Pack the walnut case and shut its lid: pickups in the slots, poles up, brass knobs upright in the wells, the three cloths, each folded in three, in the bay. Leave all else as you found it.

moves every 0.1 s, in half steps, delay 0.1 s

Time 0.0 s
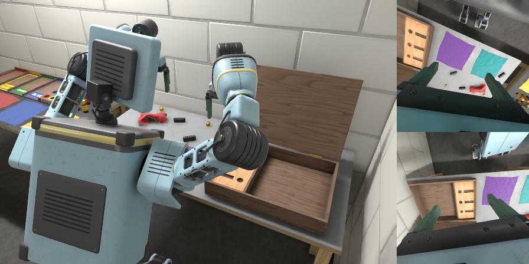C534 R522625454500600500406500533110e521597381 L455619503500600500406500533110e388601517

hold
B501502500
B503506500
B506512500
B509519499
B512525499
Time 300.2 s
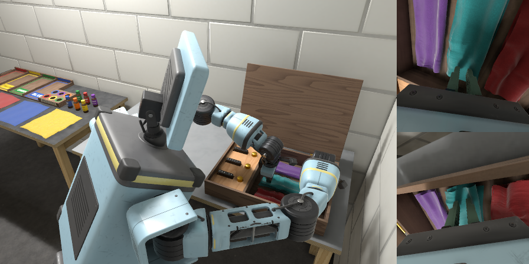C534 R612718455513596524455527415016e562656378 L571717477513596525455528415016e502645505

R495500493 L498500493
L498500496
hold
hold
hold
R500492500 L500492500
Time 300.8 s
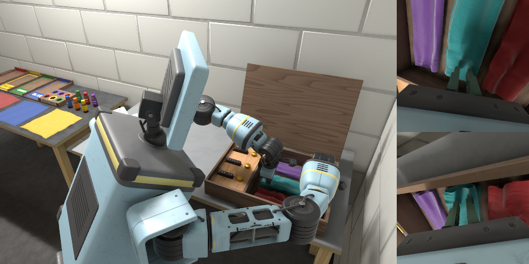C534 R611718454513596524455527415016e563656377 L570717476513596525454528415016e502645505

R500484500 L500480500
R500474500 L500468500
R502468501 L500462503497500500500
R502460501 L500452503
R499454502 L500442506
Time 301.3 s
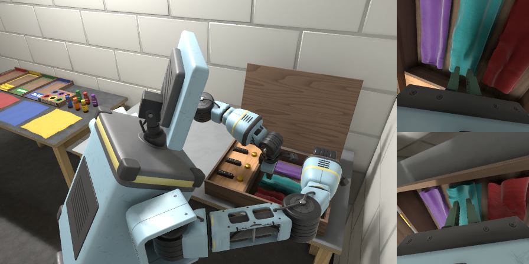C534 R611711455513596524455527415016e563653377 L570708476513596524455527415016e501640506

R499444502e498468499 L495436509497500497500
R497440500e497462497 L484438518492498493500
R494434500 L471442530486500488500
R489434498501500498500 L462448541482500484500
R483434498 L455450546478500483500e430468593
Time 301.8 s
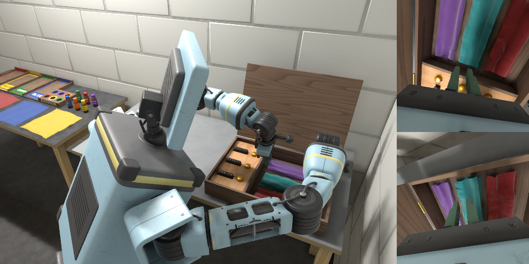C534 R610694455513596525455528415016e562644376 L565692483521597515457523413016e491631520

R481434497 L456450544478500483500e423478589
R480432496503500500500 L456450544478500483500
R481434494 L456450547479500484500
R483434496 L456450547479500484500
R480436499501500498500e494464498 L458452545479500482503
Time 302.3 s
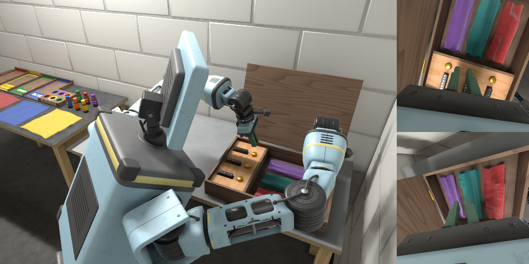C534 R605676454514595526455530416016e561636372 L553678495536593495460511409016e470628542

R479436500e491462495 L458454551477500480500
R476438500501500498503 L461456554478502483504
R471440509 L464460559478500483500
R467444514500500500503 L467464562476500482504
R464444517 L466466563475500481500
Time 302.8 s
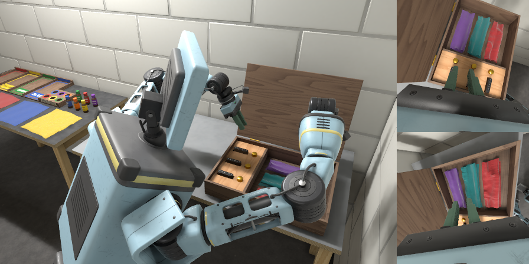C534 R598660455515595528455531416021e559628373 L543666510552582476460499408027e445635556

R463444518500500500503 L466464563476500479504e417528523
R463446518 L467462562477500480500
R461446517503500500500 L468462565477500480504
R461448517e484468512 L469464566476500482500
R462446520501500498505e481464518 L475466566476500482500
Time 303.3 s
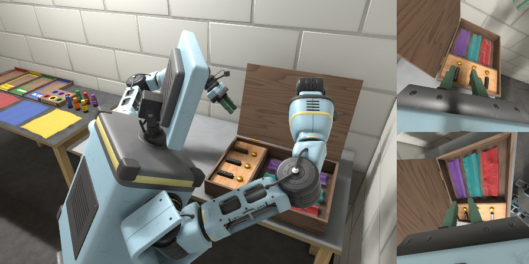C534 R588645460515595529455533417024e556620377 L534656528566564460459485410035e425643561

R462444520e480466523 L491470569480500483500
R462446520500500500503e480470523 L509478572485500487500
R466450518e479472524 L525486572488502489500
R467450516 L532488570489500491500
R468456515501500498500 L530488563489500491500
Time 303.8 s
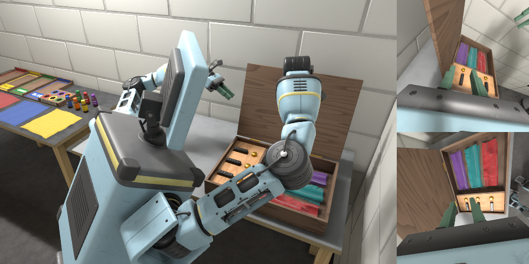C534 R579631465516594529455533417032e551613382 L536651545572550451456478413035e423646561

R471460515501500498503 L525490556491500492500
R477466512 L520492547494500495500
R481472510 L520494538495500496500
R486480507 L515494529495498496500
R489484504 L510496522495498496500
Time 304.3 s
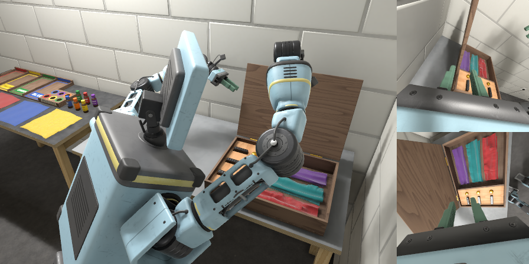C534 R572621469516594530455534417035e546607387 L543648559575541448455474415035e433647561

R493492502 L504498511
hold
hold
hold
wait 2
L511504494
